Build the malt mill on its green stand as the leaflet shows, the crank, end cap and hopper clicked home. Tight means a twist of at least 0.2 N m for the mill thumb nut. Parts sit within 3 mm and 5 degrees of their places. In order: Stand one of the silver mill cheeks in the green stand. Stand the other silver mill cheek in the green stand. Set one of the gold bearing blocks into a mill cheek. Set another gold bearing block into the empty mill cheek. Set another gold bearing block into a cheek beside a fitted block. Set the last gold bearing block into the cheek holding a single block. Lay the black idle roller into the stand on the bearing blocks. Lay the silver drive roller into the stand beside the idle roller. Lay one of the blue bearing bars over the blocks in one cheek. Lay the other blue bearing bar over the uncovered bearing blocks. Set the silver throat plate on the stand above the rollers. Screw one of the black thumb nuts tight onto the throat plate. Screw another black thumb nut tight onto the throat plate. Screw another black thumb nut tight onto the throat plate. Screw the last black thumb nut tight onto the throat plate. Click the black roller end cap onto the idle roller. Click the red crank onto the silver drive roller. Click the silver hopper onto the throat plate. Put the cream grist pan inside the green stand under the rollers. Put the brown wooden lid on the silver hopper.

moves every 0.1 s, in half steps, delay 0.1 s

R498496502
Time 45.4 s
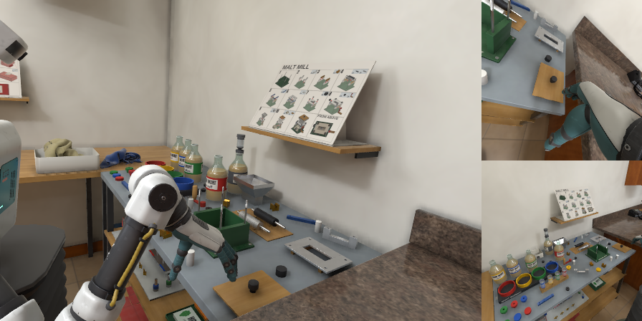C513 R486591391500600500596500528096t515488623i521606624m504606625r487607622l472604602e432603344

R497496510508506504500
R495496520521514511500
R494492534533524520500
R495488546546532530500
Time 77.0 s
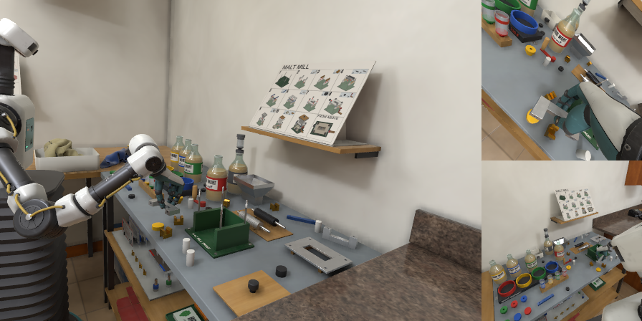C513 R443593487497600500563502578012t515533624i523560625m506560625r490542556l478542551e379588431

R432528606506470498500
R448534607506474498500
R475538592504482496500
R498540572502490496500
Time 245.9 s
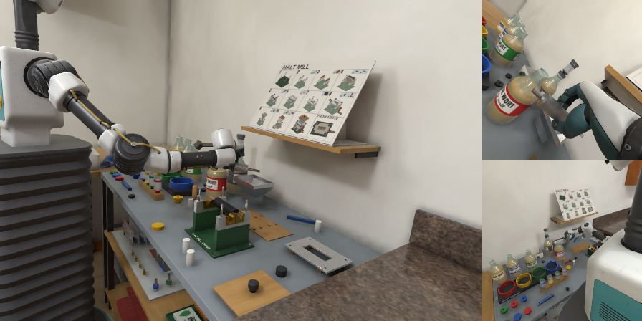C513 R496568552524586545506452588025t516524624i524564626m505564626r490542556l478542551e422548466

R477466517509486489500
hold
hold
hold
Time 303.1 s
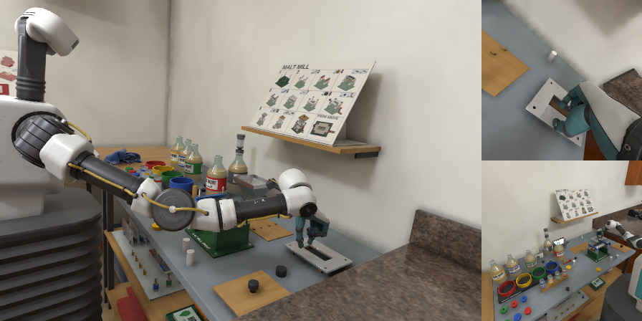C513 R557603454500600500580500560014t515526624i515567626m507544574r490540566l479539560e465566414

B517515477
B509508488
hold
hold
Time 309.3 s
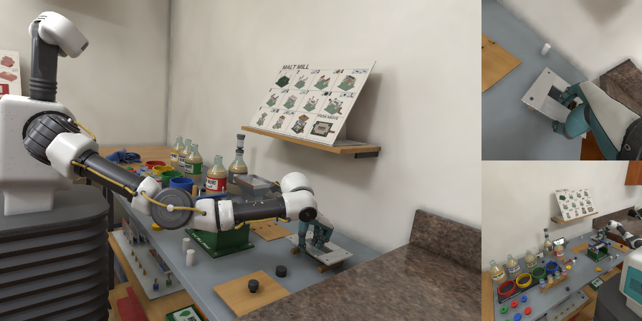C513 R558604451500600500582500557035t515522624i524572625m506572625r490541557l478541551e465566416

R471456522502490500500
R460438530502486500500
R458438530502486502500
R465454520500490502500
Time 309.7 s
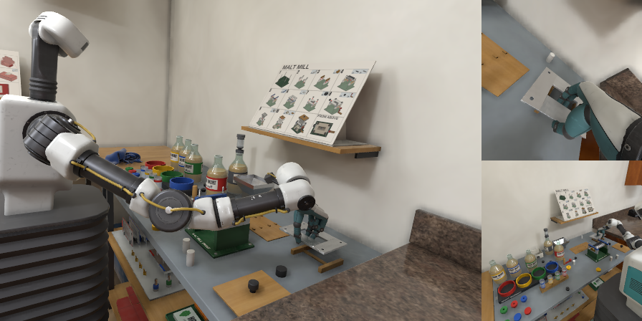C513 R553597455500600500578500562035t515522624i524572625m506572625r490542556l478542551e464567415

R481474511
R492490502500498500500
hold
hold
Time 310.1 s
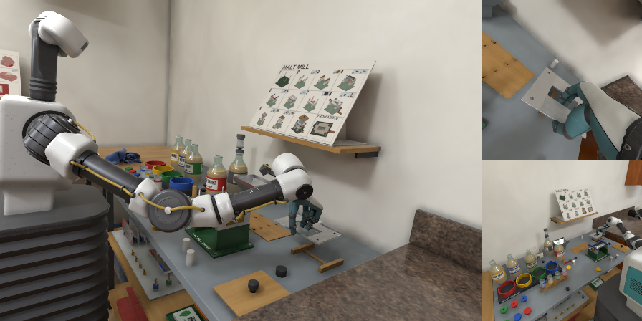C513 R550593457499600500576501565035t515522624i524572625m506572625r490542556l478542551e464568415

B500501499
B498505493
B493514481
B489526467
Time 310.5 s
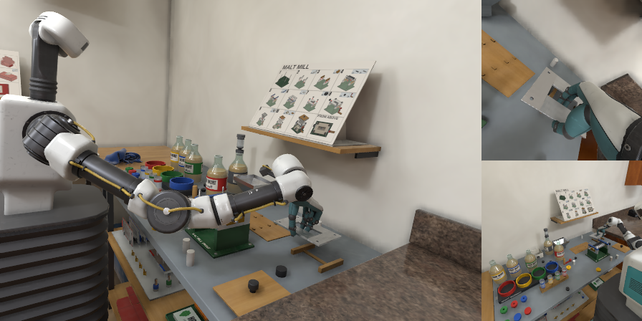C513 R550594455498600500577501564035t515522624i524572625m506572625r490542556l478542551e463568414

B485536455
B482543445
B480550437
B479554431
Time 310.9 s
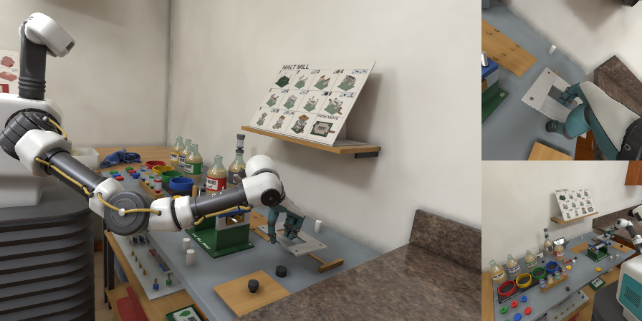C513 R528593435499600500587501550035t515522624i524572625m506572625r490542556l478542551e435568409

B478556428
B478554430
Rt503519496r500501500 B479553433
B481547440
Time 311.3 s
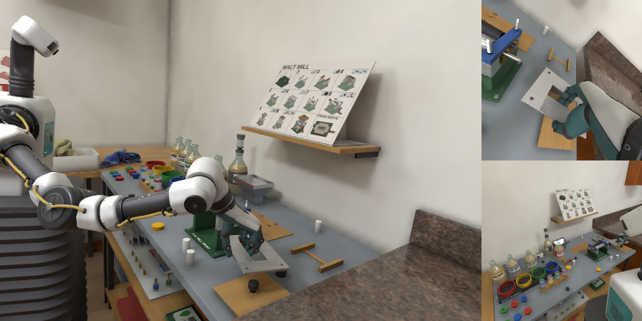C513 R498593414499600501595501531035t515522624i524572625m506572625r490542556l478542551e402568408

B484540448
B487531460
B491521473
B495510486
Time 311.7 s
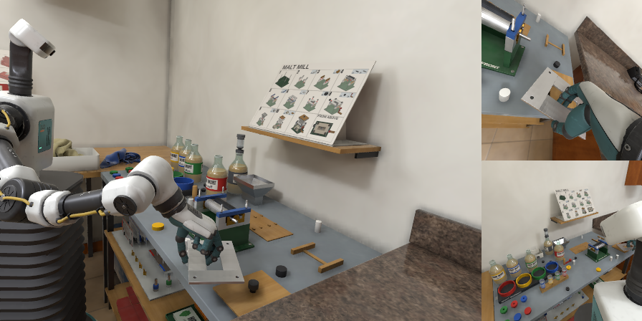C513 R479593406499600501598501519035t516522624i524572625m506572625r490543556l478542551e385567411

hold
hold
hold
hold
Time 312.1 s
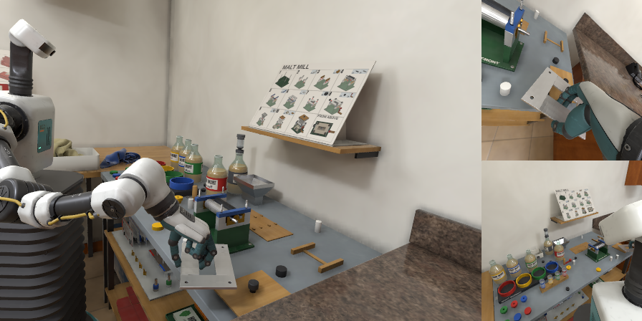C513 R478594404499600501598501518035t516522624i524572625m506572625r490543556l478542551e381567411

hold
hold
Rt501519495
hold
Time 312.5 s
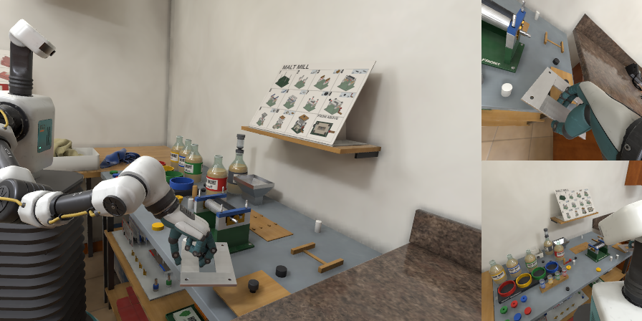C513 R477593405499600501598501518035t516522624i524572625m506572625r490543556l478542551e381568411

hold
hold
R501466512500498498500
R505436524500496498500
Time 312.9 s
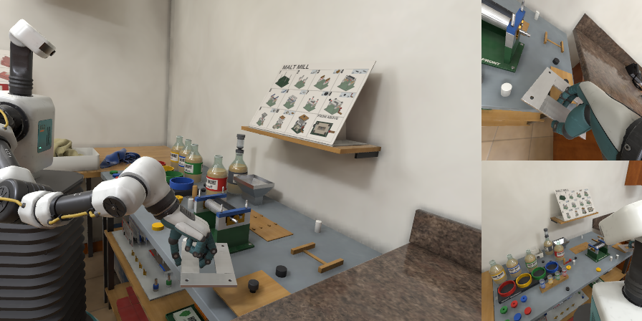C513 R478592405499600501598501518035t516522624i524572625m506572625r490543556l478542551e381567412

R515412553502492498500
R518408581502488498500
R522412607502482498500
R518422617502480498500
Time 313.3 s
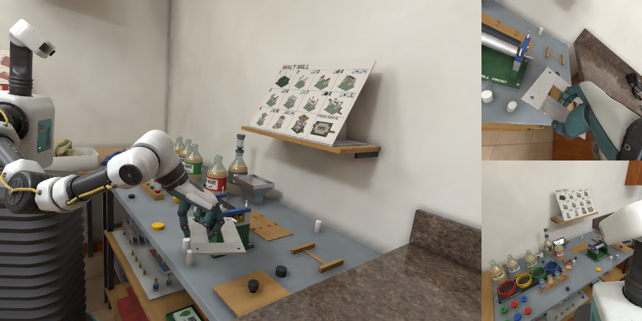C513 R482576419500600502597500526035t516522624i524572625m506572625r490543556l478542551e389561418

R515434625500478498500t500519495m500490496
R511442630500478496500
R505452634500478496500
R501462634500476496500
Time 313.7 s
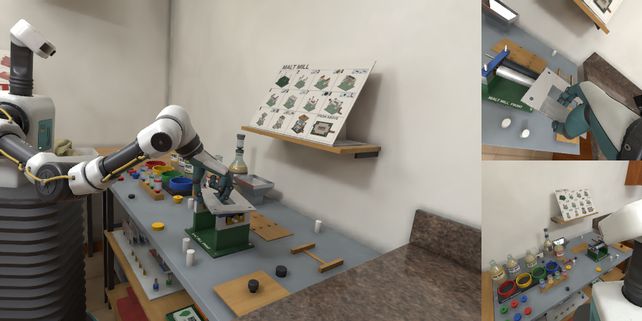C513 R485566441501600502592498538035t515522624i524572625m506572625r490543556l478542551e395559427

R495480634498476496500
R491498631498478496500
R490526605500482496500
R488546571500488498500
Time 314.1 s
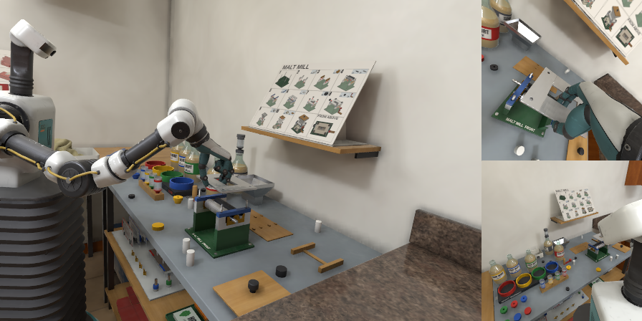C513 R484565468503600501585497553035t514522624i524571625m507572625r490543556l478542551e400562444

R490552535
R493538514
R496520502
hold
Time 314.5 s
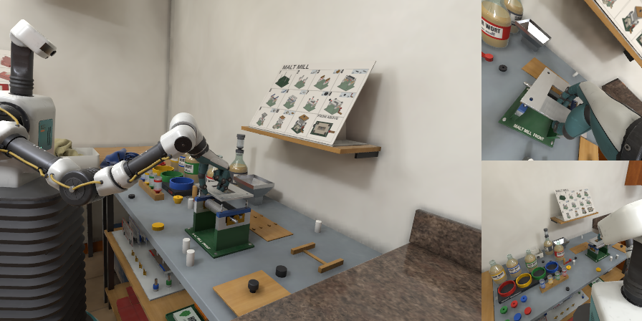C513 R483574473503600501583497555035t514522624i524571625m507572625r490543556l478542551e398567446

hold
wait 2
R498496502t503519496
R498500502502500500500
R498502502504500502500
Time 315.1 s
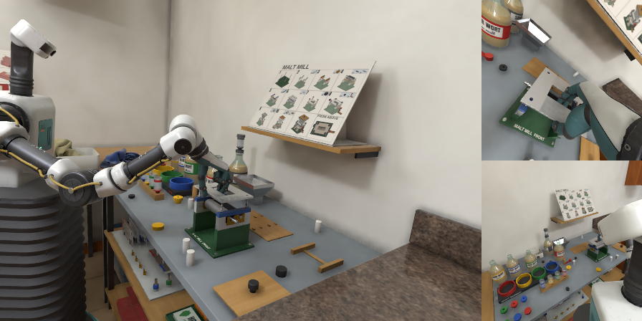C513 R483574473503600501583497555035t514522624i524571625m507572625r490543556l478542551e398568446

R498504500
R498504500
R498504502
R496504502
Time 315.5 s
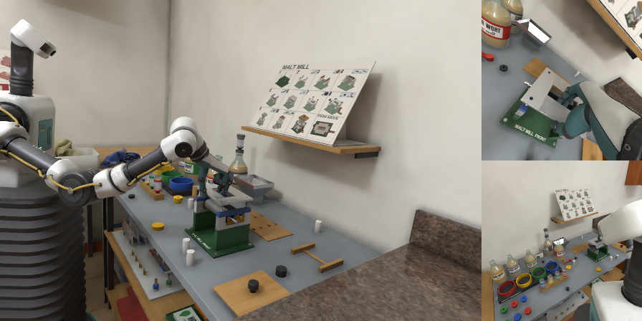C513 R483576473502600503583497555035t516522624i524571625m506572625r490543556l478542551e398569446

R496506502
R496508502
R498508502
R498506502
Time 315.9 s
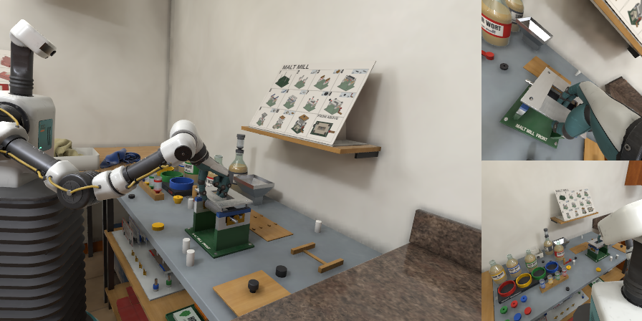C513 R483578473502600503583497555035t515522624i524571625m507572625r490543556l478542551e397570445

R498508502
R498506502
R498508502
R496506502
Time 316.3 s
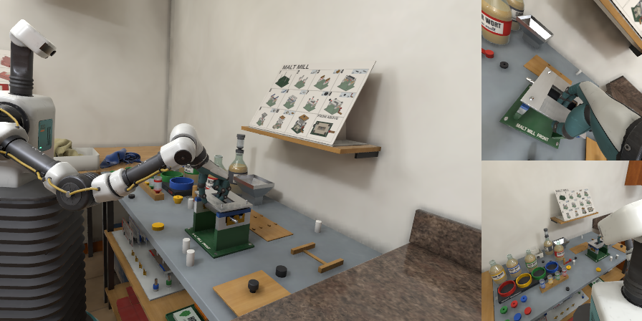C513 R483581473502600503583497555035t515522624i524571625m507572625r490543556l478542551e397571445

R496508502
R498504502
R498500502
hold
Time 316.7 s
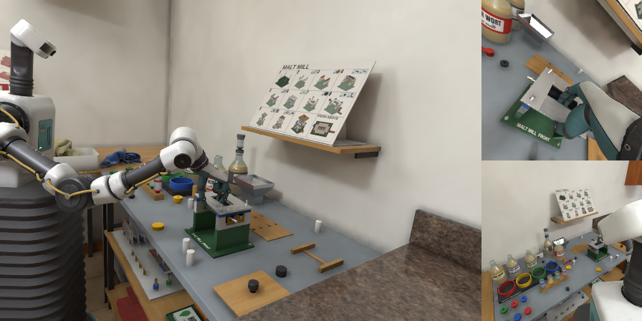C513 R483583473502600503583497555035t515522624i524571625m507572625r490543556l478542551e396572445

hold
R498500502t501510498i500495499m500495499
R498500502498498500500t500501500i500500501m500500501
Rt500498500i500502500m500502500
R498496502500500500500t500496500i500504500m500504500
R498474502t500494500i500507500m500507500r500499502l500499501
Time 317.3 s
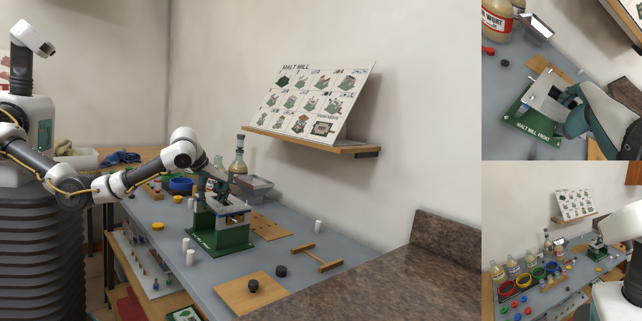C513 R483583473502600502583498556039t515519624i524573626m507573625r490543556l478542551e396572446

R498446504502500496500t500494500i500506500m500507500r500498504l501497503
R503430518503492486500t500497500m500503500r500499503l500499504
R510430534507480474500r500499506l501498504
R519424555512470459500r500499505l501499506
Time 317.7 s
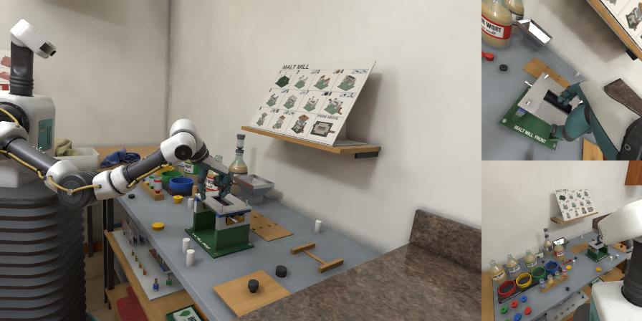C513 R484574475507600504581492558050t515514624i524579626m507579625r490541560l478540554e398569446

R524416565517466447500i500499500r500499505
R522406569519466437500r500500502l500500503
R518396565520468433500r500500502
R511384557522474431500
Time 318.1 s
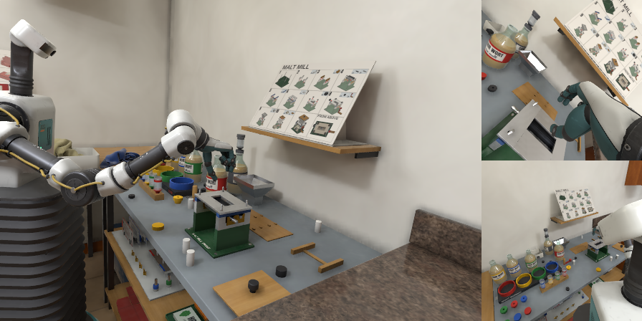C513 R491557487540590519557459572050t515514624i524579626m507579625r490540565l479539559e398569449

R507378548526480430500
R500372534528488430500
R497368522530494430500
R492368504530504434500
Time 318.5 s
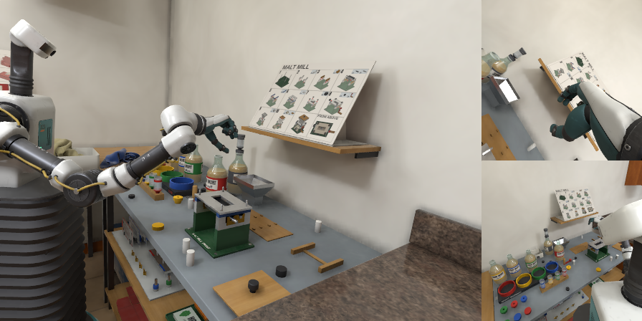C513 R493532496572558539521429567050t515514624i524578626m507579625r490540566l479539559e398571452

R489368489535510436500
R488374467539520440500
R489380449541526446500
R494400432542532458500
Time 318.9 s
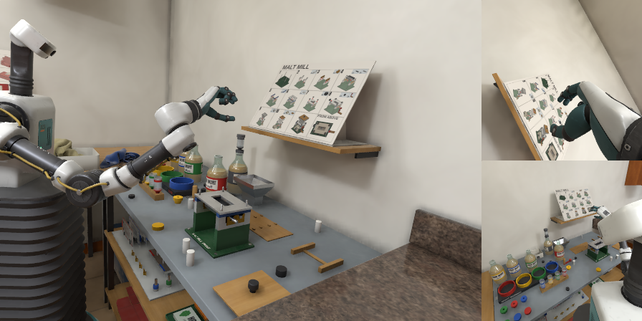C513 R493505492591514540492413548050t515514624i524578626m507579625r490540566l479539559e397573456

R498422426540534470500
R500448434533532480500
R501468450523524489500
R500486472514514495500
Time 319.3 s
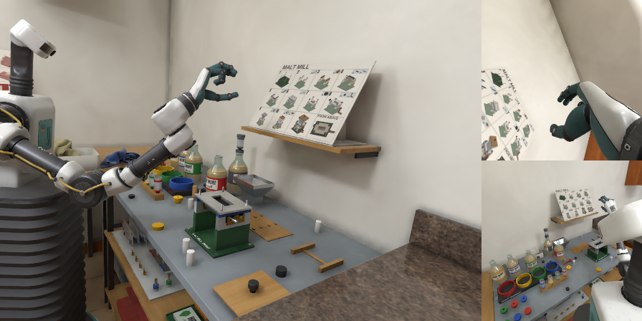C513 R493490478597488521483406529050t515514624i524578626m507579625r490540566l479539559e397574459

R497494490
hold
hold
hold
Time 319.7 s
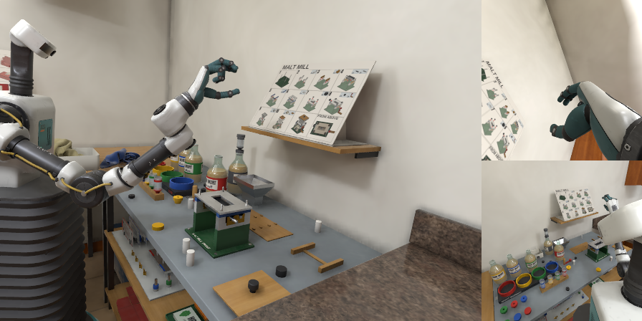C513 R493490475598486517483405525050t515514624i524578626m507579625r490540566l479539559e397574460

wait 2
R500496496502502502500
R507496484508508504500
R518498465514514505500
R529506448523520511500
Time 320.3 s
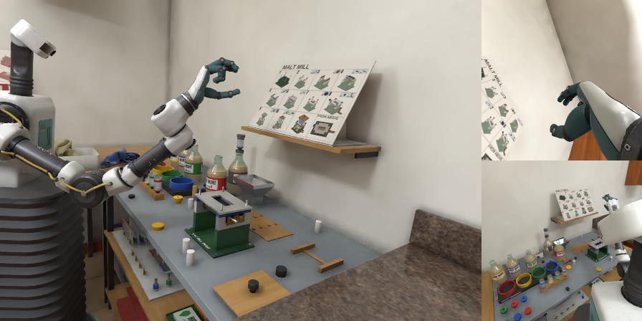C513 R495490473598487513485404522050t515514624i524578626m507579625r490540566l479539559e397574461

R540520434527526519500
R548538429529528526500
R552556431528528535500
R551570441524524539500
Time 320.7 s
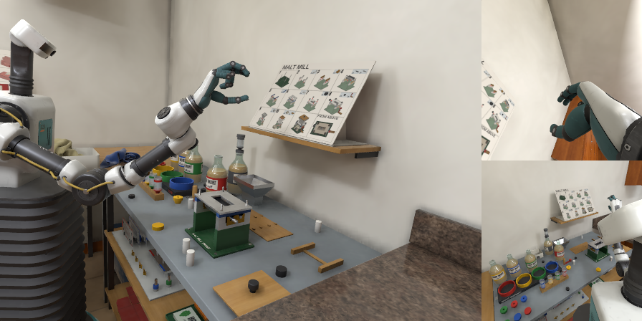C513 R504496459600500496501400506050t515514624i524578626m507579625r490540566l479539559e398572462

R546578455520520543500
R535576474514514541500
R523562487510510534500
R514540495507506522500
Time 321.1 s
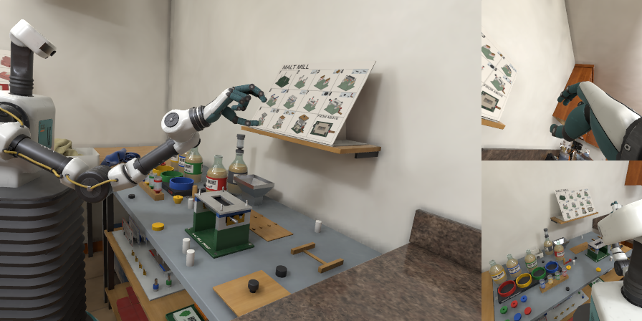C513 R512513450595528486527404492050t515514624i524578626m507579625r490540566l479539559e398571465

R504516500
R498502500500500504500
R496496502
hold
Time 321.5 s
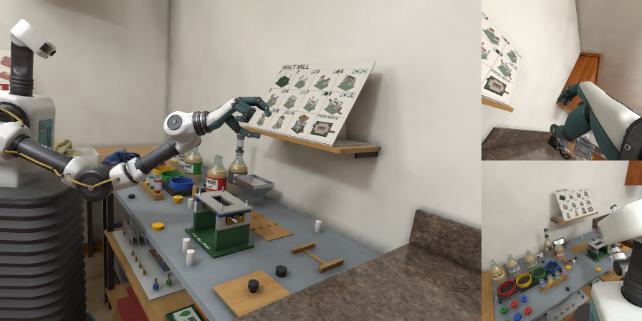C513 R514517450593535485533406489050t515514624i524578626m507579625r490540566l479539559e398571465

hold
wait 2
B499497506
B496490518
B493482532
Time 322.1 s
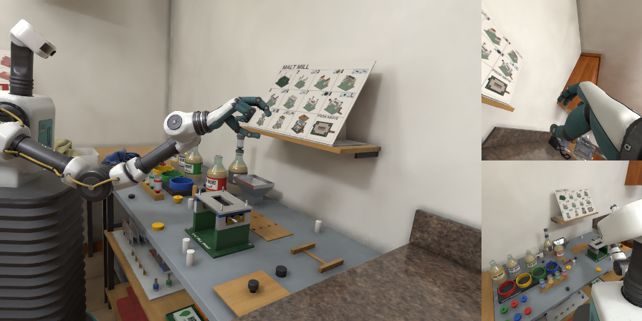C513 R514517452593535486534406490050t515514624i524578626m507579625r490540566l479539559e399571465

B491474545
B489467557
B487462566
B486459571
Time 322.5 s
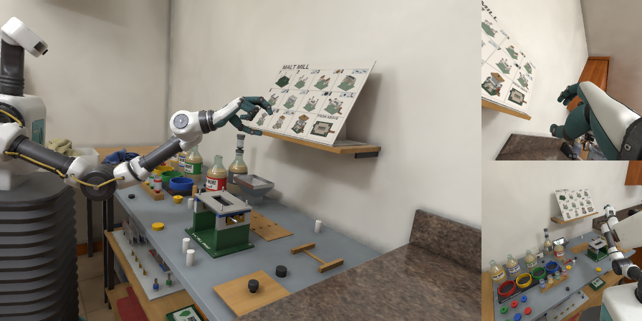C513 R517517469594535500535406495050t515514624i524578626m507579625r490540566l479539559e401571466

B487458573
B487458573
B487461567
B488465561
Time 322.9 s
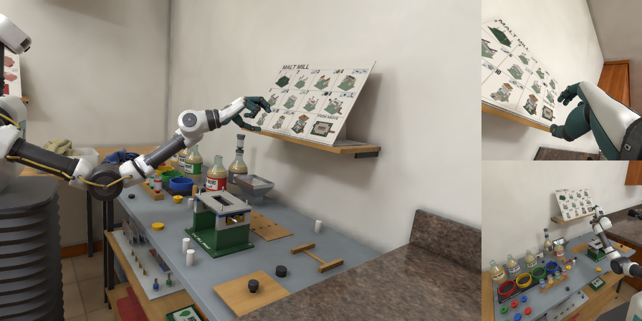C513 R517517495591535520535407502050t515514624i524578626m507579625r490540566l479539559e404571468

B491472550
B493479538
B495487523
B498495509
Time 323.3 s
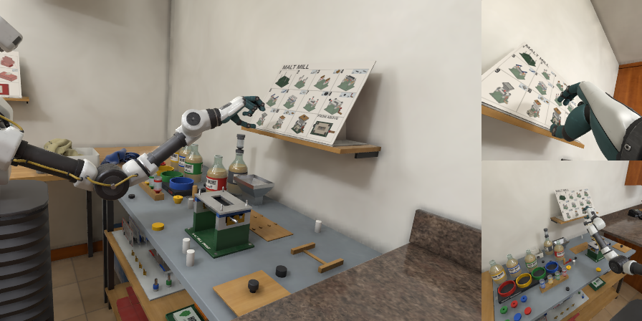C513 R514517512588535532535407507050t515514624i524578626m507579625r490540566l479539559e406571470

hold
hold
hold
hold
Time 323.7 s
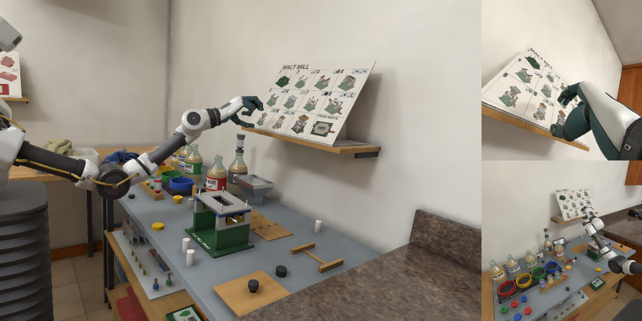C513 R513517514588535533535406508050t515514624i524578626m507579625r490540566l479539559e406571470

Ri500501500
R496496500t500497501i499505501m500502501r500499501
Rt500489501i499514501m499509501r499499515l501497506
Rt500480500i498522500m498519501r498512541l501502529
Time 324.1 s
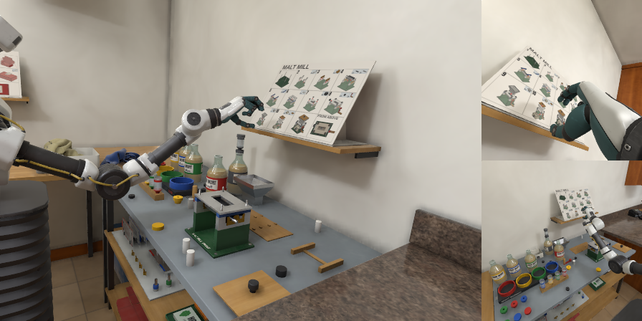C513 R514517513588535533535406507053t515513625i524582626m507580626r490540567l479539559e406571469

Rt500478498i498521498m498523500r496545553l497528547
Rt500484497i498513497m498519499r498568538l492562537
Rt500492498r499550515l491558516
Rr501526500l495540495
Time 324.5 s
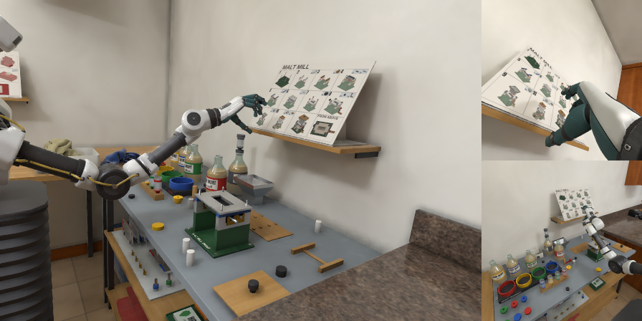C513 R514517513588535533535406507096t515490623i521605625m504605626r487591624l473579610e406571469

Rr500509499l500515494
Rr500506499
Rt500504501i500497501m500497500r500499499l502501500
R502514502496500506500t500517502i500484502m500488500r500489500l501492504
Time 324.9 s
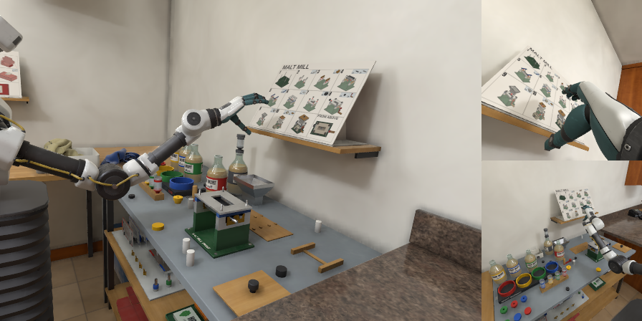C513 R514517513588535533535406507096t515488623i521606624m504607625r487606622l472604602e406571469

R508542506489502517500t500516501i500484501r500488500
R515576511481500527500t500513500i500488500m500488500r500488500l500493503
R515602517474498537500t500510500i500491500m500488500r500489500l500494503
R509618522470494542500t500513500i500489500m500488500r500488500l500490503
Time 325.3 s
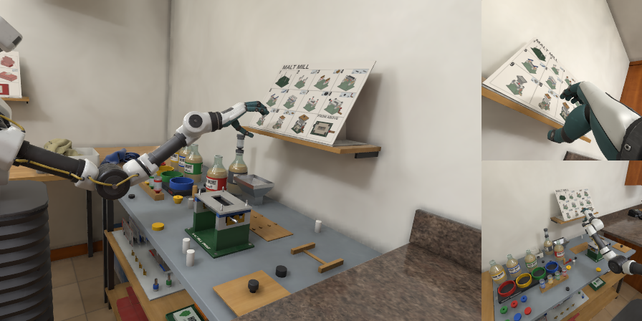C513 R515525514584546530544411513073t515504624i521589626m504594625r487594622l472596606e405571470

R497622524466490542500t500514500i500489500m500488500r500488500l500481502
R483622527466484542500i500489500m500488500r500488500l500485501
R474622531464478542500t500501500i500499500m500499500r500494500l500493500
R462618534464472540500i500498500m500498500r500498500l500499500
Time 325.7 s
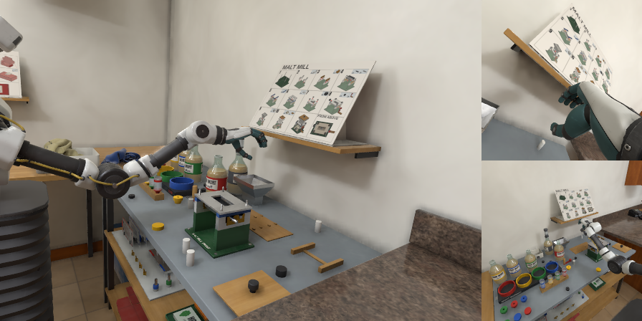C513 R515554519562575521567435537043t515519624i521576626m504578626r487577622l472577609e405571471

R450616535464468540500t500501499i500497499m500498499r500498500l500499500
R438610533466462540500t501510498i500491499m500494499l500498500
R428604534468456538500t500503500i500498500m500495500
R418596533472450536500t500506500i500497500m500499500r500499500
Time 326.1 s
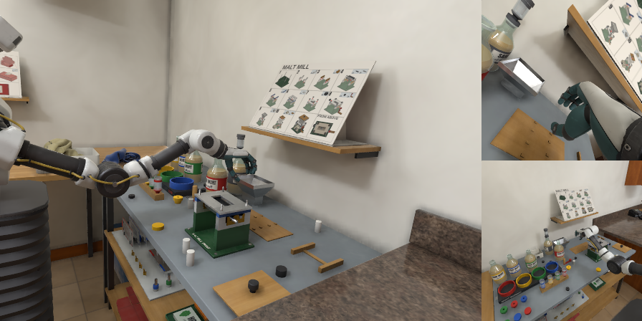C513 R504578525535593512568466565035t516523623i521571625m504575625r487575622l472576609e404570473

R410590533474444535500t499497501i500503500m500499500
R407576529478444533500i500502500
R411560525482446529500
R423544516487454523500
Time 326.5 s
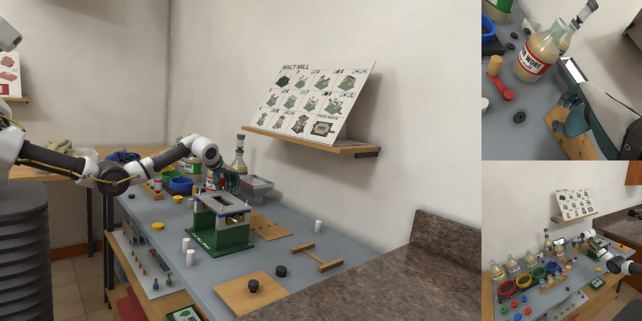C513 R489594531513599505548489587036t515522624i521572625m504574625r487574622l472576609e404570474

R441528511493464516500
R464514506499478510500
R482504503500490504500
hold
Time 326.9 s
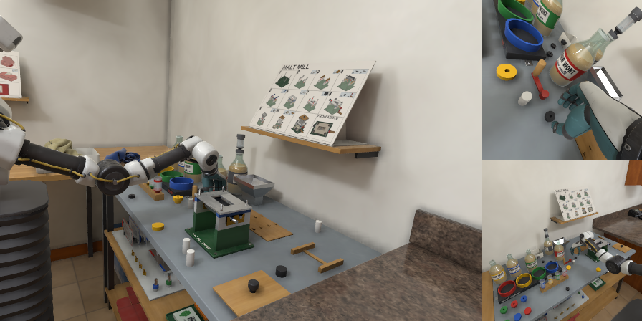C513 R476602533500600500525500597038t515521624i521573625m504573625r487574622l472576609e403569474

hold
hold
R498518500
R500538498498502500500
R498552496
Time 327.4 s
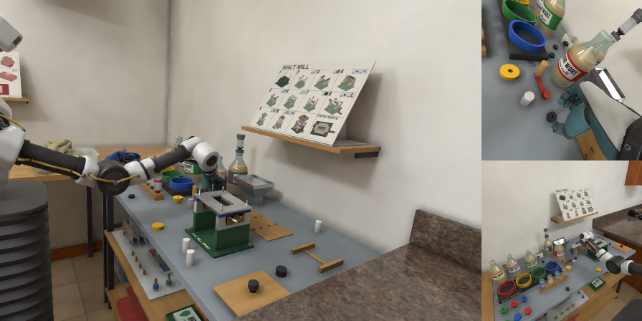C513 R476603533500600501524499597038t515521624i521573625m504573625r487574622l472576609e403569474

R498542498t500505500i500495500m500496500r500495500l500495500
R496526500
R498506500500498498500t500505500i500495500m500496500r500495500l500495500
R496496500500500498500t500504500i500495500m500496500r500495500l500495500
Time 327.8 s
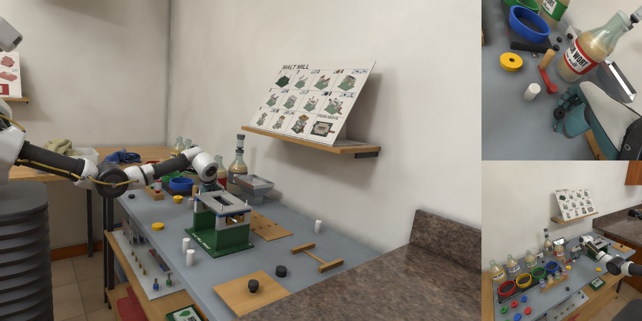C513 R476612533499600500524500597031t515524624i521570625m504570625r487571622l472572609e403571474

Rt500504500i500495500m500496500r500495500l500495500
Rt500504500i500495500m500496500r500495500l500495500
Rt500504500i500495500m500496500r500495500l500494500
Rt500499500i500500499m500496501r500495500l500494500
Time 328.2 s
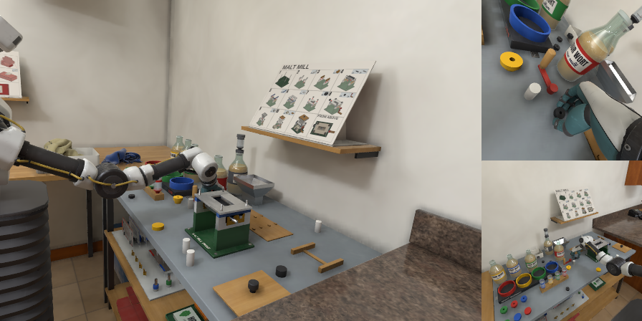C513 R476612533500600500524500597023t515528625i521565626m504566625r487565622l472566609e402572474

Ri500501500m500496501r500495500l501494500
Rt501505499i500496499m500500499l501498500
Rt501512497i500493499m500500499
hold
